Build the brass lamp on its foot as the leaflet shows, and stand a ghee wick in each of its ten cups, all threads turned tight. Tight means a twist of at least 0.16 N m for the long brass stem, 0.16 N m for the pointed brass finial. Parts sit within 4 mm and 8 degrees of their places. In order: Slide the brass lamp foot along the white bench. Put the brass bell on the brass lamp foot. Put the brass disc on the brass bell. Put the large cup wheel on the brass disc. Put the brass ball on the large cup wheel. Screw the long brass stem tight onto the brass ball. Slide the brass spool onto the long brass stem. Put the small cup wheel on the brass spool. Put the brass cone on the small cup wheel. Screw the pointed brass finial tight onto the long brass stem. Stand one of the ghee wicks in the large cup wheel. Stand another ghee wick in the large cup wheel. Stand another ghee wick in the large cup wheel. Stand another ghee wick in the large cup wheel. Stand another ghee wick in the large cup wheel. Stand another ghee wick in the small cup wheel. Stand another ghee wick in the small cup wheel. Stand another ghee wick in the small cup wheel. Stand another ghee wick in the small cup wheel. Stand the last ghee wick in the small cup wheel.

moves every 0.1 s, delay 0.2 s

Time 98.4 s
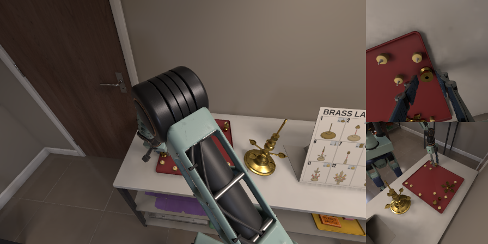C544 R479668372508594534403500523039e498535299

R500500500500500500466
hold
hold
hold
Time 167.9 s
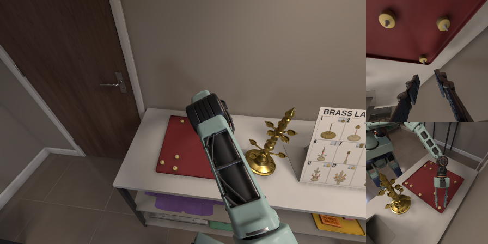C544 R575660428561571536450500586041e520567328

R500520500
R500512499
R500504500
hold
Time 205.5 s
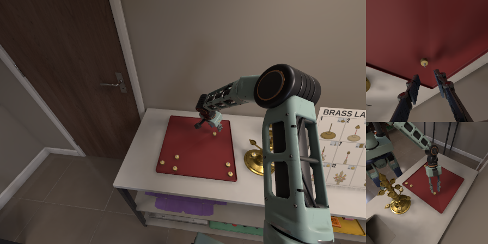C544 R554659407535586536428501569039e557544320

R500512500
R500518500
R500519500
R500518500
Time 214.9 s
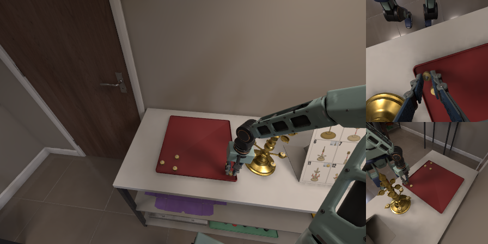C544 R563665342500600500402500520021e591528291

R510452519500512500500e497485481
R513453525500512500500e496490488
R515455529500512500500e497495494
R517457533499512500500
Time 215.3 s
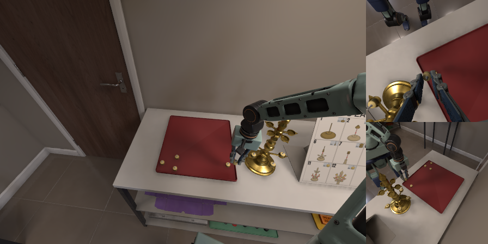C544 R566644348501600501406501535021e589521282

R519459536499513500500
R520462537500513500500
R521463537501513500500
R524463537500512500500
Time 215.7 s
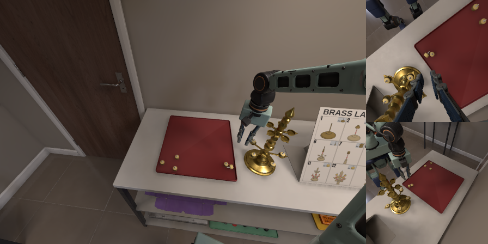C544 R574626362501600500415501552020e588521284

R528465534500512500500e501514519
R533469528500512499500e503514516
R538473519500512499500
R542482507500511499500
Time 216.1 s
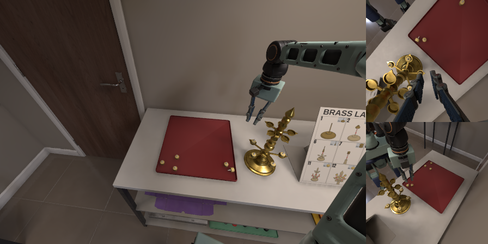C544 R585609377500600500426500567020e588527292

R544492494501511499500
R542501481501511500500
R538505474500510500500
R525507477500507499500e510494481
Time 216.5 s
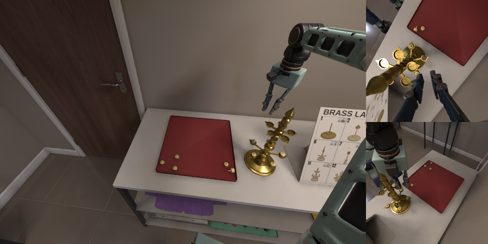C544 R603603377500600500438500579020e592528290

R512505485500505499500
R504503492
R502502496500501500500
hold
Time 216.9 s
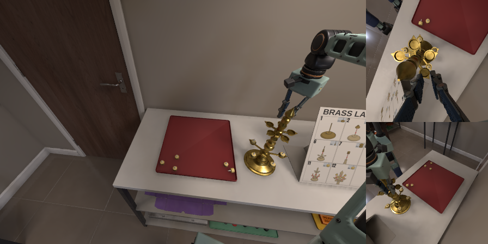C544 R612605369501600500447500585020e595526284

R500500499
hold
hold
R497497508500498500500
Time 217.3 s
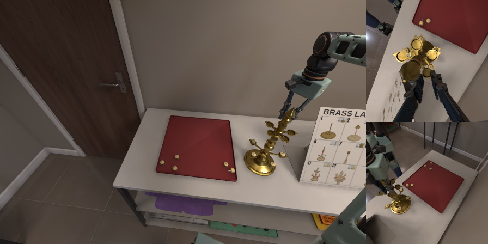C544 R612606368501600500447500585020e595525283

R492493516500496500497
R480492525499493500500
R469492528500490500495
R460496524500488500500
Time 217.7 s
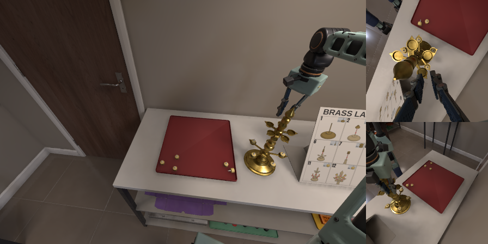C544 R608603374500600500442500581017e593528289

R456502513500489500500
R459512497500489500500e494493497
R462522483501488500495e499488486
R471530471501488500500e502485478
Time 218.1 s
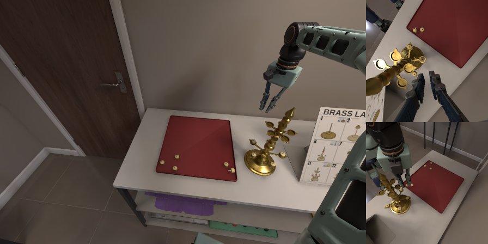C544 R591605380501600499429501570015e588528294

R478532464500488500500e503485476
R482535461500487501500
R485538460500487501500
R487540463499487501500
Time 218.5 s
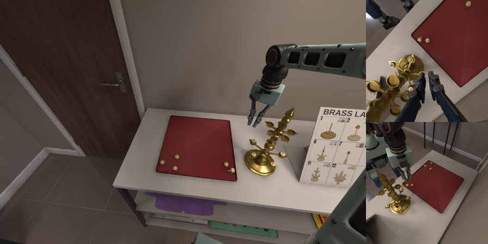C544 R579621364501600501415501553010e589521284

R489544467499487500496
R491547473500487500500e511508501
R493550478500487501491
R495549485500488501500
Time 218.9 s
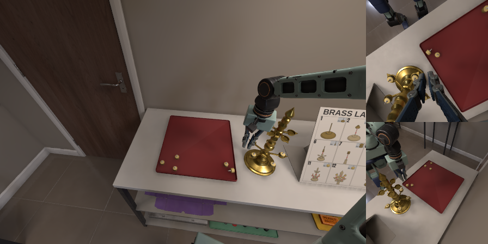C544 R575638352502600500407501537002e591521280

R496547490499489500500
R498533495500492500500
R500521498500496500500
R500510500500498500500
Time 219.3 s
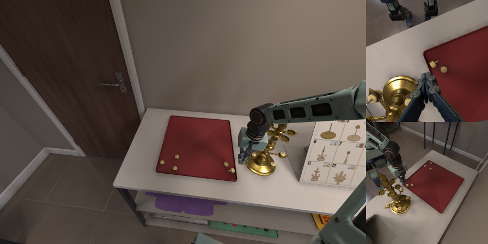C544 R573657347501600500403501522000e595528287

R500505501
hold
hold
hold
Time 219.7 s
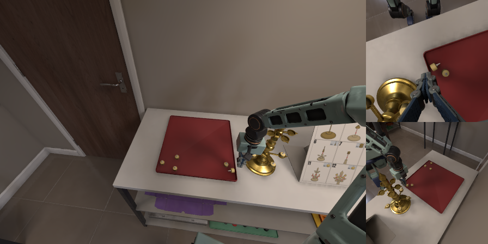C544 R573660347501600500402501520000e596530289

R500506499
R500512499e504508505
R500516500
R500516501
R500515500
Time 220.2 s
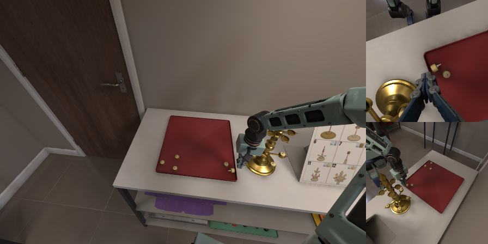C544 R573664347500600500402500521000e597533291

R500513499
R500508500
hold
R496500500
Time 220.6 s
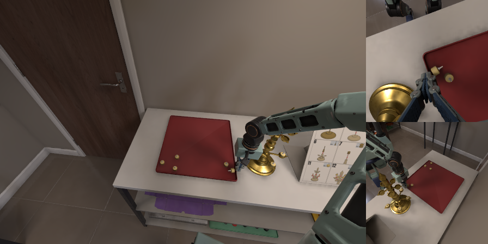C544 R573670347500600500402500521000e597535294

R492500499
R491500499
R491500499
R491500499
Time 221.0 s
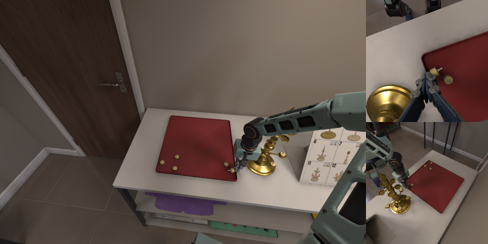C544 R570670347501600500402501521000e595535295

R490500499
R490500499
R492499499
R496494499
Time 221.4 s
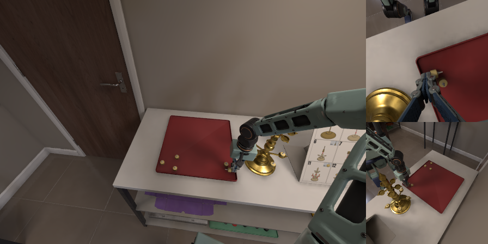C544 R566670346501600500402501521000e593534297

R500489500
R502484500e504493489
R503482500
R502483500
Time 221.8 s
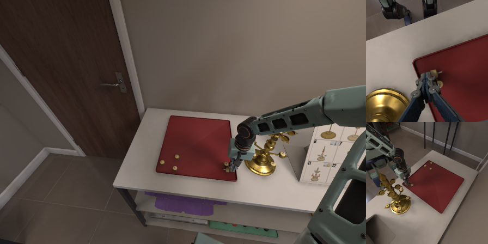C544 R565667346501600500402501521000e593532294

R501487500
R501494500
R501498500
hold
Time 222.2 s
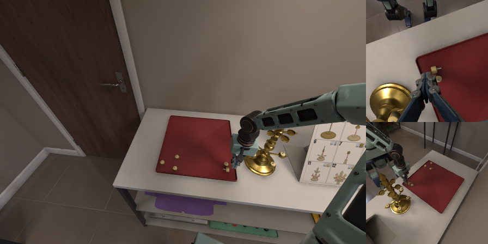C544 R566661346501600500402501521000e593529291

hold
R501500500500497500500
R501500499500495500500
R501500499500496500500
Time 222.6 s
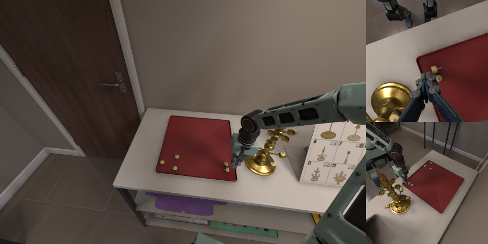C544 R566660346501600500402501519000e593529290

R501500499500497500500
hold
hold
hold
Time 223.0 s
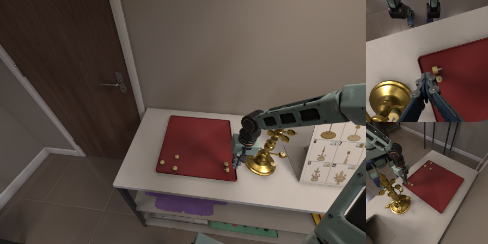C544 R567660346501600500401501514000e594529290

R500506500
R500512500
R500516501
R500517500
R500515500
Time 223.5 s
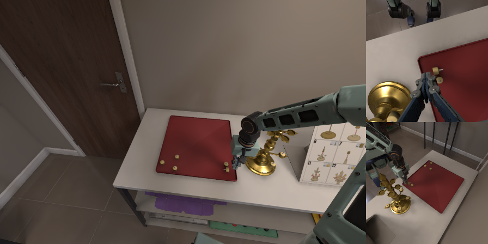C544 R567664346500600500401500514000e594532293

R500513500e503508507
R500508500
hold
R496500501
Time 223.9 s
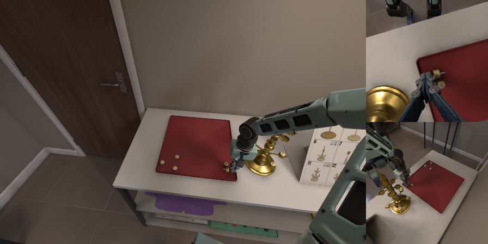C544 R567670346500600500401500514000e595535296

R493500501
R491500502
R491500502
R491500502
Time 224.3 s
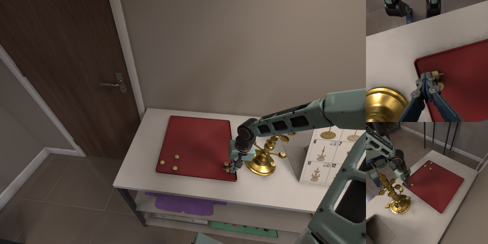C544 R565671346501600500401501514000e593535297

R491500502
R491500502
R492499502
R495494501
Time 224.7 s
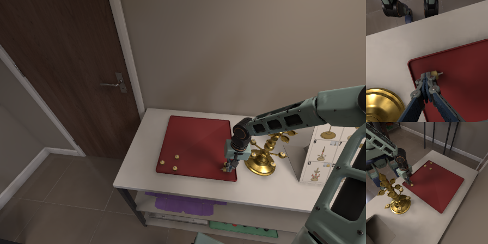C544 R561671347501600500401501514000e591535299

R500489500
R502484499
R502481499
R502483499e503492488
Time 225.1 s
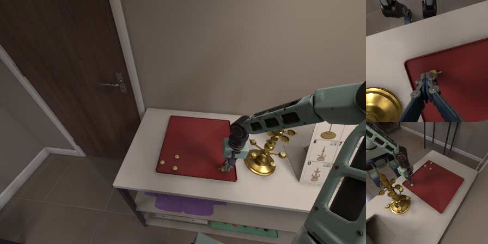C544 R559667347501600500401501514000e590532297

R502487500e503495491
Re502497496
R500498500
hold
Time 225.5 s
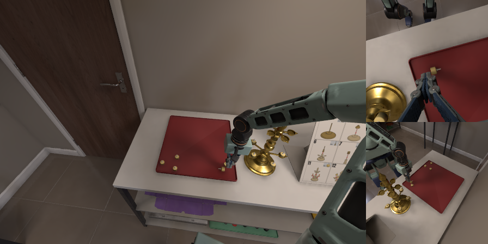C544 R560660347501600500401501514000e591529293

hold
R498500501504507499510
R497500501508514498509
R495500501511520496500
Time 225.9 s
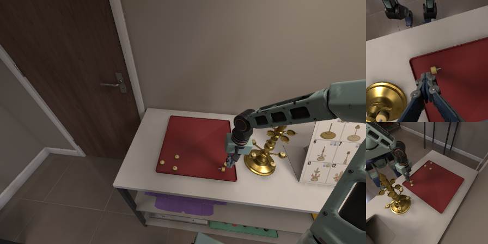C544 R560661347501600502402501518000e589528293

R495501502513525495506e455477501
R494501502514527494500e449480504
R495500501513526493509
R495499501512527491500
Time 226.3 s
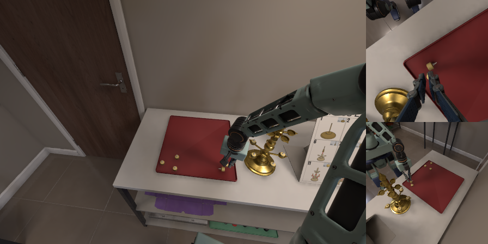C544 R558661348512597519414501551013e571519294

R494499501511529490505
R494499502511530488500
R495500502510530486506
R495501502509530485500
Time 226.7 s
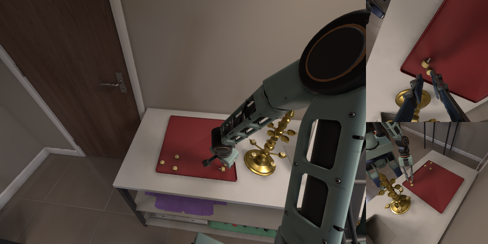C544 R555660349536590525442500581023e553519300

R495501500507530485505
R495500499504530484500e473533529
R495500500502529484503e475538529
R494500499501525486500e478534523
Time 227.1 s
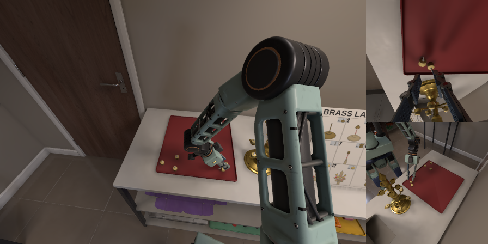C544 R553660349564576511484500599033e540531313

R496500499500518490500e484526516
R498500499500510494500e491517509
R500500500500505497500
R500500500500502498500
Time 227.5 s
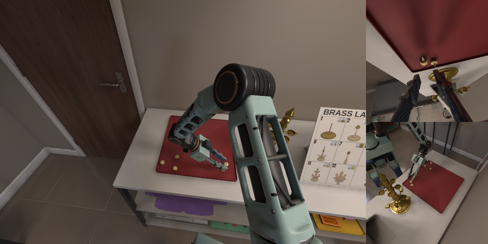C544 R551660349575565490513500599036e533543320

hold
hold
R501501500
R501506500
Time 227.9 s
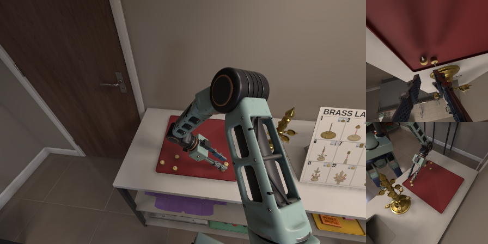C544 R551660349576564489514500599036e532544321

R500513500
R499518501
R500520501
R500517500
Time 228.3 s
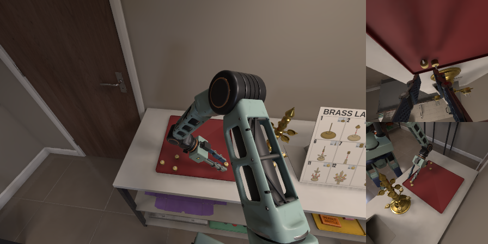C544 R551665349576564489514500599036e531548323

R500513500
R500508500
R500504500
hold
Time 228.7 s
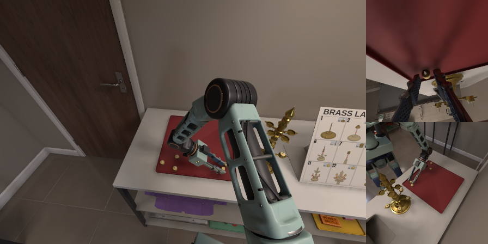C544 R551671349576564489514500599036e530552325

hold
R500500500500501500484
hold
hold
hold
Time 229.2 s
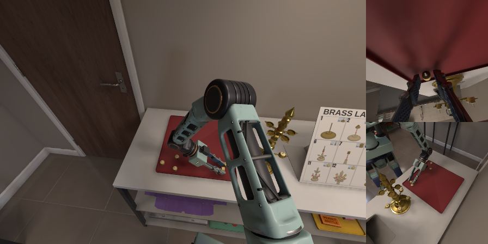C544 R551671349576564489515500599032e530552325

hold
hold
R500492500
R500484500500500501500e507487495
R500481500501501503500e512481493
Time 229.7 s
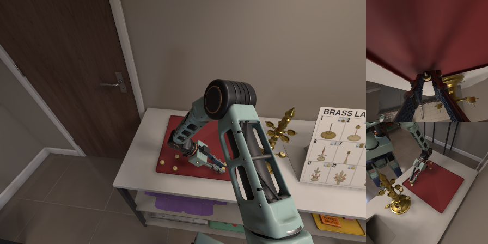C544 R551671349576564489515500599021e530551324

R500482500501502507500
R499485500502505516500
R499489500504508524500
R499490501506509529500
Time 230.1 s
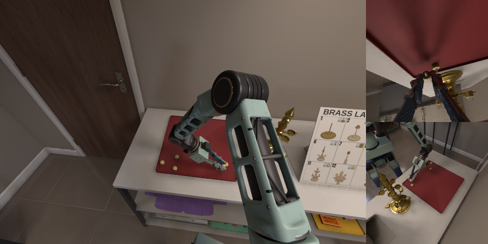C544 R551663349570570488517500599021e539541320

R498490502507509530500
R497492505508509529500e553475470
R497497507509509528500
R498505506510509528500
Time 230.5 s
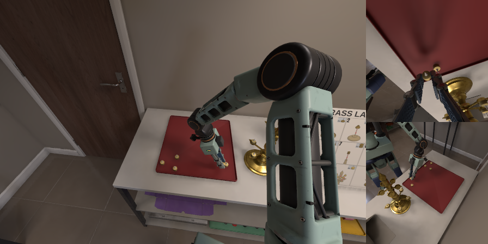C544 R551659350534594490530499595021e560527307

R498510504511510529500
R498512502512510529500
R498512502512509528500
R499509502510507521500e556523479
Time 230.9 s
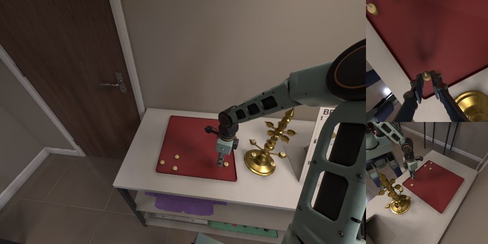C544 R549662352493600504543499590021e582526296

R499506501508505514500e541521483
R498503501505502508500
R499502500502501504500
hold
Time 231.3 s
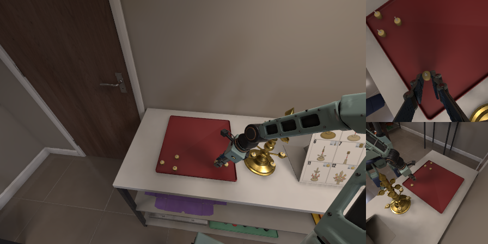C544 R549665352468592520551499586021e600534289

hold
hold
R500506500
R500511500
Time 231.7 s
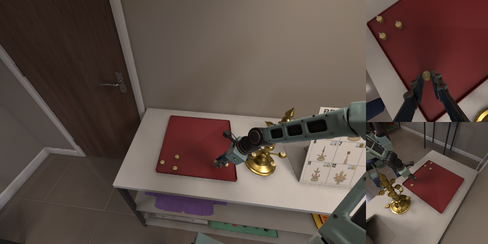C544 R549665352466592521552499586021e601535289

R500513500
R500511500
R500508500
R500504500500500500515
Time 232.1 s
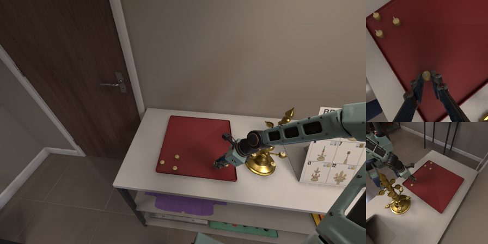C544 R549670352466592521552500586021e601537292

hold
hold
hold
hold
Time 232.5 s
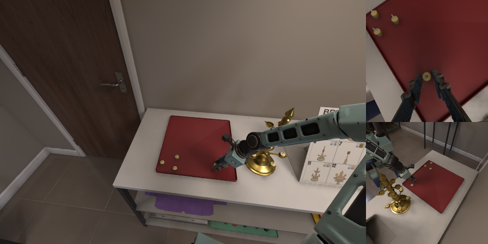C544 R549671353466592521552500586036e601538292

hold
R500493500
R500486500500499500500
R500484500499494498500
R500486499498487497500
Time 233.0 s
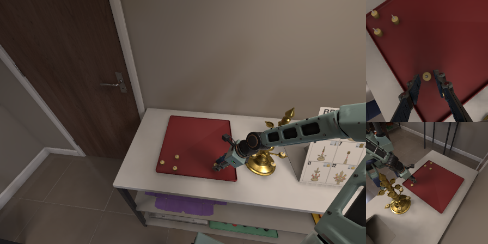C544 R549669352466592521551499586036e601536290

R500487500498478495500e507506499
R500487500498472493500e504508504
R500486500498470492500e499506507
R500486500499469492500
